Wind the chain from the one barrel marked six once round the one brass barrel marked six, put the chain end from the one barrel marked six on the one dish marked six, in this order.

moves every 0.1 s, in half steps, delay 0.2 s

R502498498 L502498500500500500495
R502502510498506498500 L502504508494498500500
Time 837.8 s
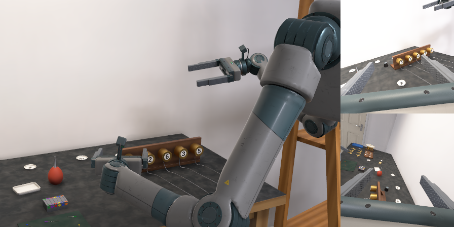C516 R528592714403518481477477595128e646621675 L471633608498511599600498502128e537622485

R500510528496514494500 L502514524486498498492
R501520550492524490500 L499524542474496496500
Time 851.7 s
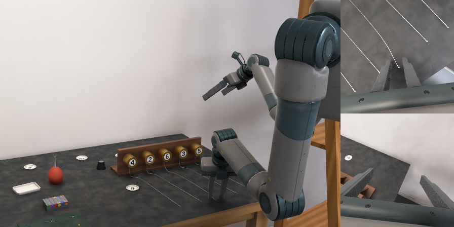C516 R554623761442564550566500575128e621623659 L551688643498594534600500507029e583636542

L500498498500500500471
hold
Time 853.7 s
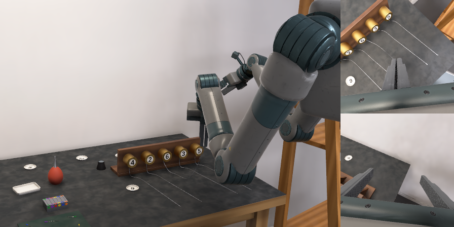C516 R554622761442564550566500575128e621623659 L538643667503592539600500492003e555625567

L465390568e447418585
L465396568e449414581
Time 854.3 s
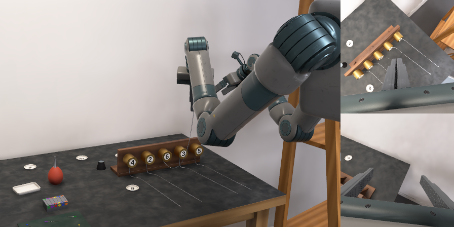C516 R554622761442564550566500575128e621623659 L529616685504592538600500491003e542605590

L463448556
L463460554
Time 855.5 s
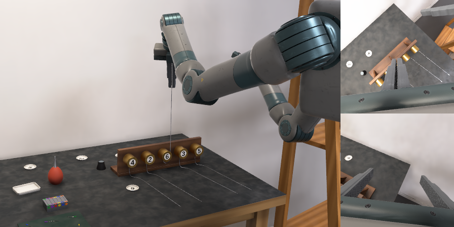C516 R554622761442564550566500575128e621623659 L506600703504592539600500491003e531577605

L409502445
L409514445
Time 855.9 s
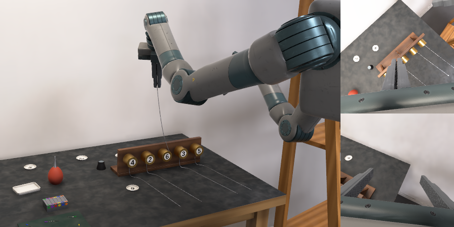C516 R554622761442564550566500575128e621623659 L492599695504592539600500491003e522576600

L450572467
L478580484
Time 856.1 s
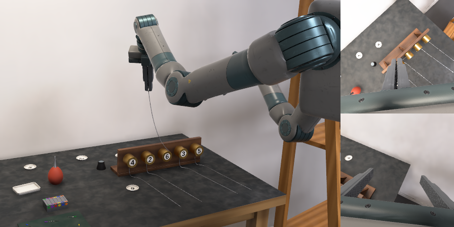C516 R554622761442564550566500575128e621623659 L484603691504592539600500491003e518577597

L514574502
L544562517
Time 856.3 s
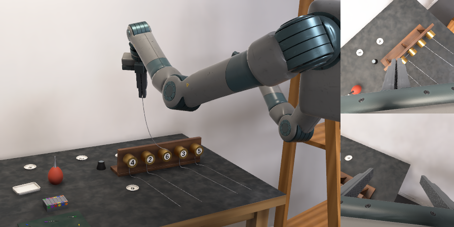C516 R554622761442564550566500575128e621623659 L480609688504592539600499491003e517579594

L562550525
L568546525
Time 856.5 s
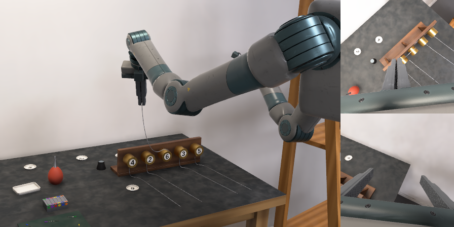C516 R554622761442564550566500575128e621623659 L481616689504592539600500491003e518582592

L564550517
L556562505
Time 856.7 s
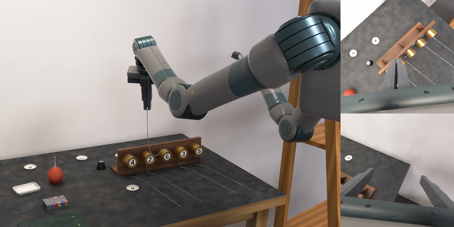C516 R554622761442564550566500575128e621623659 L487621691504592539600500491003e521586593

L542576489
L532588476
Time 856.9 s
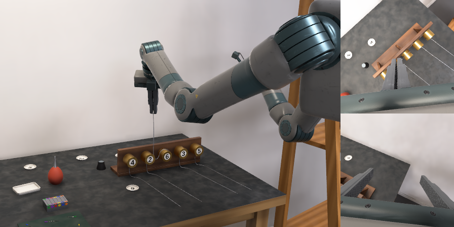C516 R554622761442564550566500575128e621623659 L492625693503592539600500491003e525588594

L524594466
L520596464
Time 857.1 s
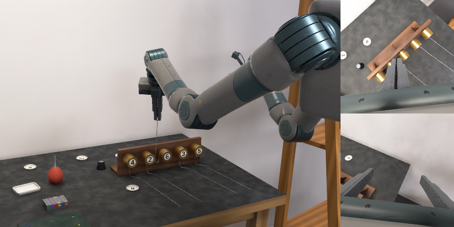C516 R554622761442564550566500575128e621623659 L496632692503592539600500491003e529593593

L518584468
L514570472
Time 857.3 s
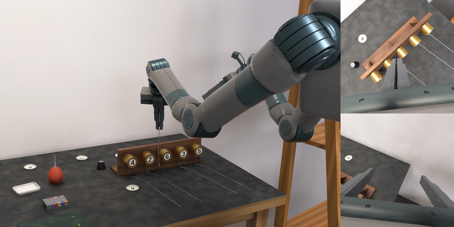C516 R554622761442564550566500575128e621623659 L498641690504592539600500491003e531598590

L510548480
L506532484
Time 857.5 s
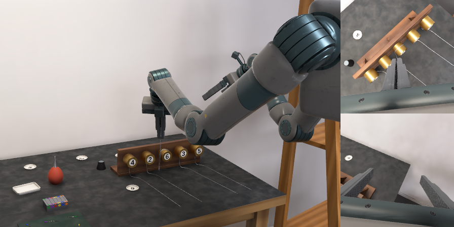C516 R554622761442564550566500575128e621623659 L499649687504592539600500491003e534603586

hold
L502506494
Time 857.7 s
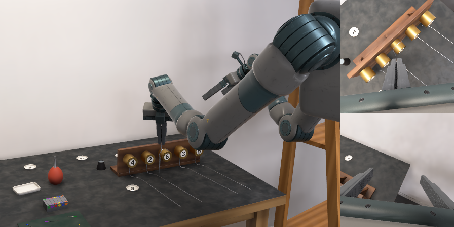C516 R554622761442564550566500575128e621623659 L500653686504592539600500491003e535606584

L502500496
hold
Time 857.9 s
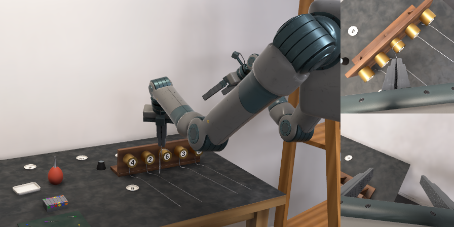C516 R554622761442564550566500575128e621623659 L500654685504592539600500491003e536607584

hold
hold
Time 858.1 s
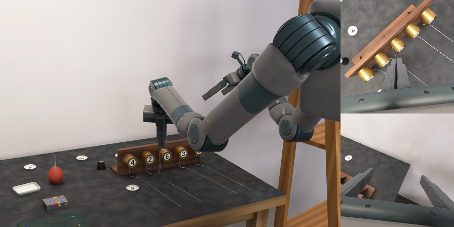C516 R554622761442564550566500575128e621623659 L500654685504592539600500491003e536607583

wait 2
L502512496
L506532496
L512562496e506508494
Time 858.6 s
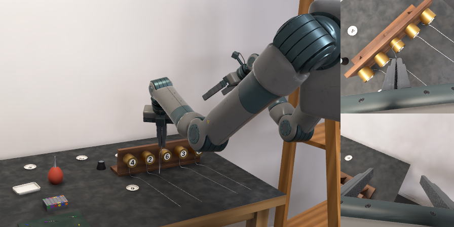C516 R554622761442564550566500575128e621623659 L500655685504592539600500491003e536607583

L516584498
L524594500
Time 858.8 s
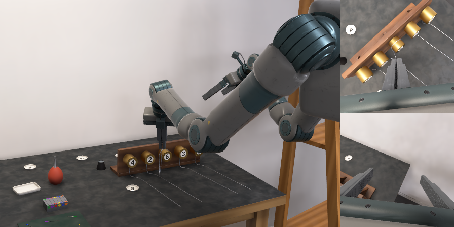C516 R554622761442564550566500575128e621623659 L501658685504592539600500491003e537607583

L536590508
L552574517
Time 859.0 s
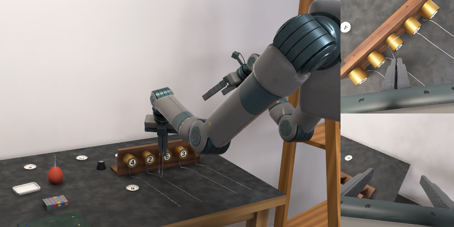C516 R554622761442564550566500575128e621623659 L502666685504592539600500491003e537608583

L556556521
L526536504
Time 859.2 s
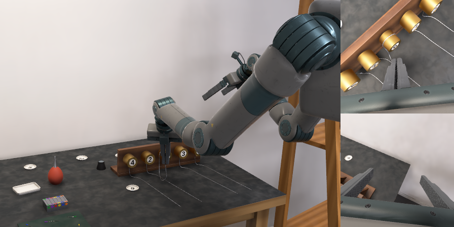C516 R554622761442564551566500575128e621623659 L506674686504592539600499491003e540610583

L484524476
L439512449
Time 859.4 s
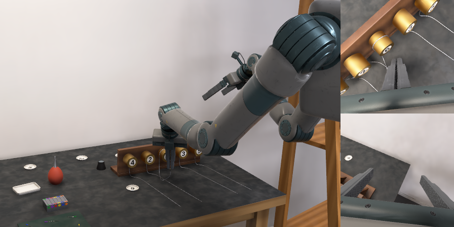C516 R554622761442564550566500575128e621623659 L510679688504592539600500491003e543610584

L413504433e447504459
L401498427
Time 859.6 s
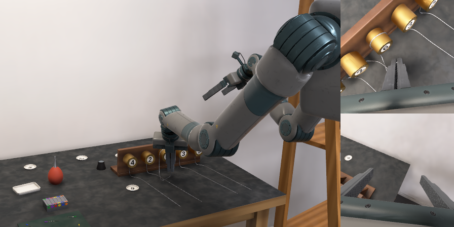C516 R554622761442564550566500575128e621623659 L509681686503592539600500491003e544611584

L403496427
L415496431
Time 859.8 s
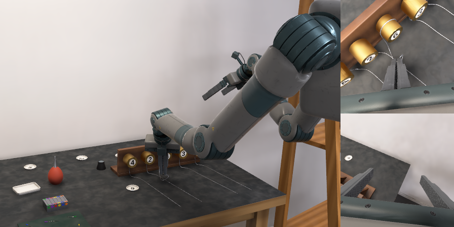C516 R554622761442564550566500575128e621623659 L500682680503592539600500491003e540612580

L425498437
L435500443
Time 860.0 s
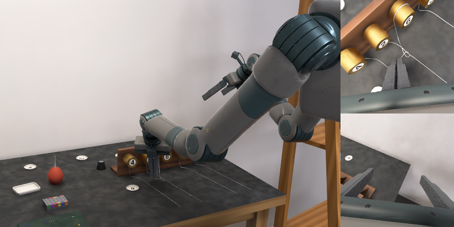C516 R554622760442564550566500575128e621623659 L492681674504592539600500491003e535612576

L443500447
L451502453
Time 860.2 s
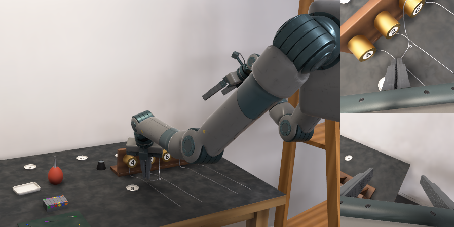C516 R554622761442564550566500575128e621623659 L485681669504592539600500491003e531612572

L459504459
L468512470
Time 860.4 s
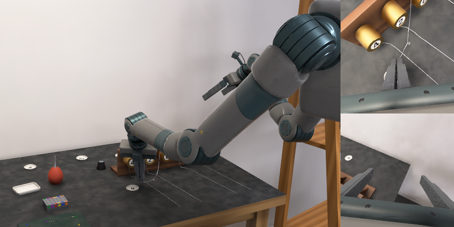C516 R554622761442564550566500575128e621623659 L481682665504592539600500491003e529612570

L480518480
L490518488
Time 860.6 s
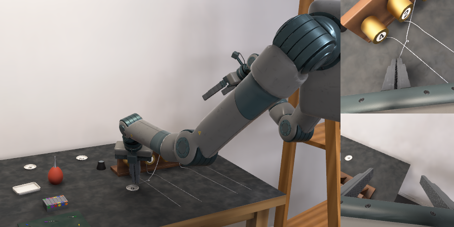C516 R554622761442564550566500575128e621623659 L477682661504592539600500491003e527612568

L496514494
hold
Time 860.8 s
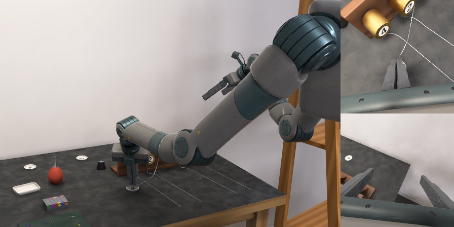C516 R554622761442564551566500575128e621623659 L475685660504592539600500491003e526612567

hold
hold
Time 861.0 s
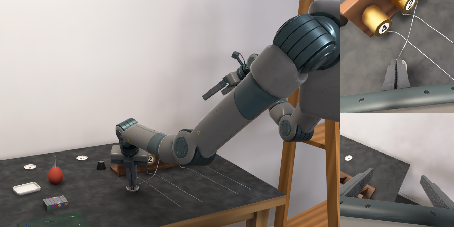C516 R554622761442564550566500575128e621623659 L475686660504592539600500491003e526612567

L502498498500500500510
L502498498500500500509
